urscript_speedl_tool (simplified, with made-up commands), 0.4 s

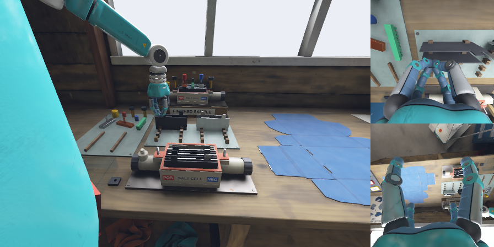R 253 -157 140, 0 100 0, -61 0 79, 126, tips 0 -73 123, 72 0 123, 0 72 123, -72 0 123. L -99 249 553, 0 100 0, 74 0 67, 0, tips 0 6 122, 6 0 123, 0 -7 123, -7 0 122. Base. Head 53 28. Camera 323, 0 47 88, 100 0 0

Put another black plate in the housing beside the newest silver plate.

right: speedl(in_tool([0.000, 0.000, 0.000, 0.00, 0.00, 0.00]), a=5)
right: rq_move(0)
right: set_thumb([0.000, 0.000, 0.000])
right: set_index([0.000, 0.000, 0.000])
right: set_middle([0.000, 0.000, 0.000])
right: set_ring([0.000, 0.000, 0.000])
left: speedl(in_tool([-0.006, -0.004, -0.055, 0.00, 0.00, 0.00]), a=5)
left: rq_move(254)
left: set_thumb([0.000, 0.000, 0.000])
left: set_index([0.000, 0.000, 0.000])
left: set_middle([0.000, 0.000, 0.000])
left: set_ring([0.000, 0.000, 0.000])
set_base([0.000, 0.000, 0.000])
set_head([0.00, 0.00])
